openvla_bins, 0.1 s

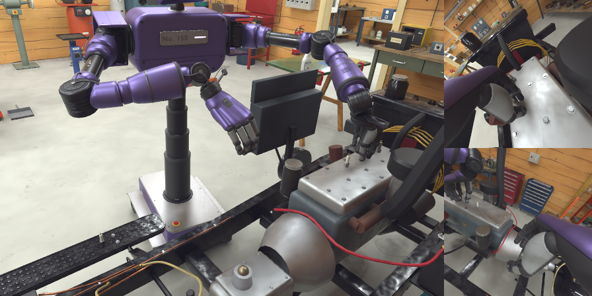R 91 -28 1450, 20 75 63, 69 34 -63, 66, tips 26 36 218, 37 128 220, 7 128 219, -22 129 212, -48 132 191. L 698 34 1654, -4 88 48, -73 30 -61, 22, tips 26 -58 218, 37 -104 219, 7 -107 220, -22 -102 212, -48 -106 191. Camera 1677, 5 -88 -47

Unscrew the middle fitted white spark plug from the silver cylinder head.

128 128 128 128 128 128 100 128 128 128 128 128 128 128 128 128 128 128 128 128 128 128 127 128 128 127 160 145 40 128 128 128 128 128 128 128 129 127 128 128 128 128 128 128
